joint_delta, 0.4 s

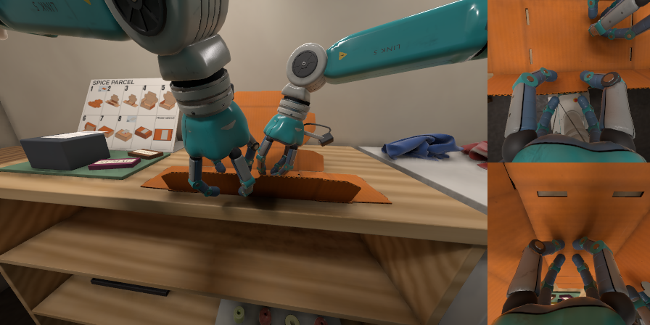R joints 90 32 -80 78 -81 67 109, 523 -20 19, 2 29 -96, -68 71 20, 21, tips 0 -17 123, 17 0 124, 0 17 123, -17 0 123. L joints 93 39 -81 124 -117 81 59, 411 50 50, 42 -12 -90, 58 -73 37, 49, tips 0 31 123, 32 0 123, 0 -32 123, -30 0 123. Torso joints 332. Base. Camera 170 8 163, 94 8 -33, 9 -100 0

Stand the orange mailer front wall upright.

R492497496495499496496511t500489503i512500503m500500500r500500500 L500502503497507498495485t500492500i493500500m500508500r509500500 T499 B500500500
